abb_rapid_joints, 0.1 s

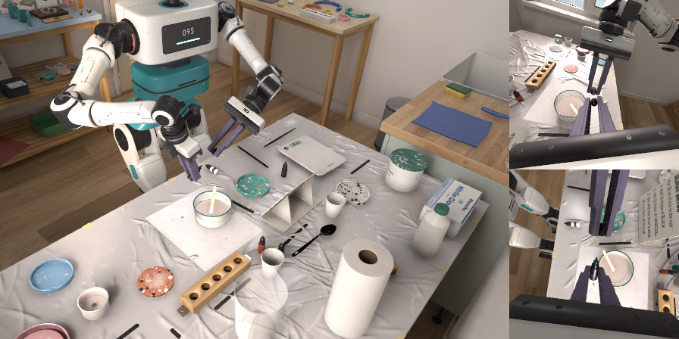R joints 62 51 -52 89 -91 96 -57, 494 -255 141, -3 33 -94, 100 1 -3, 20. L joints 55 6 -50 80 -100 67 166, 492 -170 188, -1 -82 -57, -91 -22 35, 16. Torso joints 338. Base. Camera 1276 -854 903, -54 60 -60, 70 71 8
T_ROB_R: MoveAbsJ [62.2,50.6,-52.4,89.1,-90.7,95.8,-56.8], vmax, fine, tool0;
T_ROB_R: g_MoveTo 20.0;
T_ROB_L: MoveAbsJ [55.1,6.0,-50.3,80.2,-100.1,67.2,166.2], vmax, fine, tool0;
T_ROB_L: g_MoveTo 15.5;
Set_torso [338.2];
Set_base [0.0,0.0,0.0];

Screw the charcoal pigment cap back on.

T_ROB_R: MoveAbsJ [62.2,50.1,-52.4,89.1,-90.0,95.9,-56.5], vmax, fine, tool0;
T_ROB_R: g_MoveTo 18.4;
T_ROB_L: MoveAbsJ [54.9,4.8,-50.9,78.7,-100.7,66.3,165.8], vmax, fine, tool0;
T_ROB_L: g_MoveTo 13.9;
